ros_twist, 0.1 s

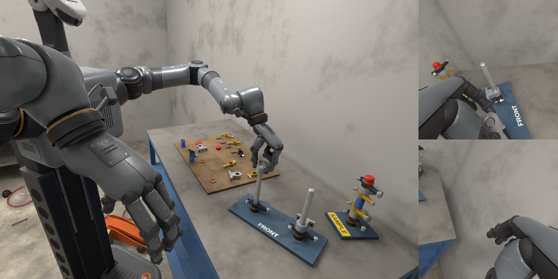R 549 -258 331, 0 0 -100, 100 0 0, 96, tips 17 -13 122, 29 106 123, 6 107 125, -18 107 121. L 637 193 193, -10 -24 -97, -99 10 8, 13, tips 16 -26 123, 25 -65 125, 6 -45 63, -14 -42 56. Base. Camera 743 -440 586, -38 81 -44, 90 44 3

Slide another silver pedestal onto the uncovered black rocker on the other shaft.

right_twist: {linear: {x: 0.000, y: 0.000, z: 0.000}, angular: {x: 0.00, y: 0.00, z: 0.00}}
right_gripper: {position: 0.096}
right_thumb: {thumb_x: 0.000, thumb_y: 0.000, thumb_z: 0.000}
right_index: {index_x: 0.000, index_y: 0.000, index_z: 0.000}
right_middle: {middle_x: 0.000, middle_y: 0.000, middle_z: 0.000}
right_ring: {ring_x: 0.000, ring_y: 0.000, ring_z: 0.000}
left_twist: {linear: {x: -0.008, y: 0.000, z: -0.156}, angular: {x: -0.23, y: 0.08, z: 0.01}}
left_gripper: {position: 0.000}
left_thumb: {thumb_x: 0.000, thumb_y: 0.000, thumb_z: 0.000}
left_index: {index_x: 0.000, index_y: 0.000, index_z: 0.000}
left_middle: {middle_x: 0.000, middle_y: 0.000, middle_z: 0.000}
left_ring: {ring_x: 0.000, ring_y: 0.000, ring_z: 0.000}
cmd_vel: {linear: {x: 0.000, y: 0.000}, angular: {z: 0.00}}
